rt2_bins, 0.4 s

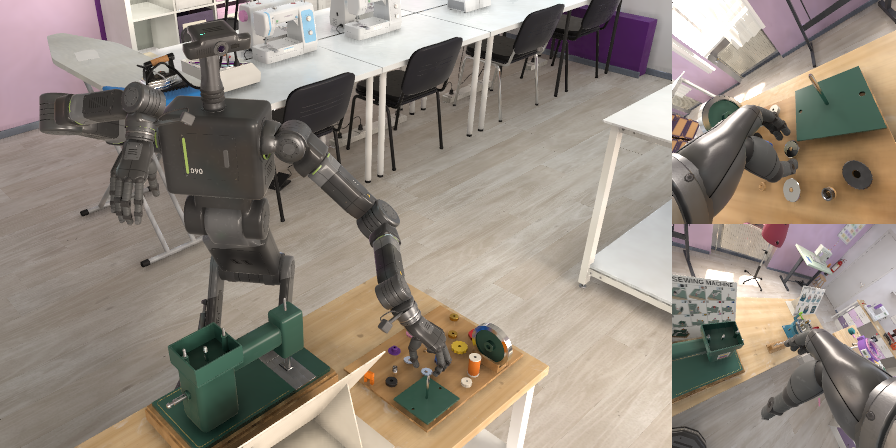R 504 9 535, 0 0 -100, 100 0 0, 96, tips 15 -12 123, 21 106 124, 4 106 125, -13 107 122, -28 104 102. L 377 634 37, 0 0 -100, -28 -96 0, 39, tips 15 -20 124, 24 -74 125, 6 -74 125, -10 -40 66, -21 -39 60. Base. Camera 1722 621 1280, -84 -14 -52, -16 99 -1

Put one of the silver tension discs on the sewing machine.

0 128 128 128 128 128 128 0 128 128 128 128 128 128 128 128 128 128 128 128 128 128 128 128 128 120 128 128 128 151 128 128 128 128 128 128 128 128 128 128 128 128 128 128 128 128 128 128
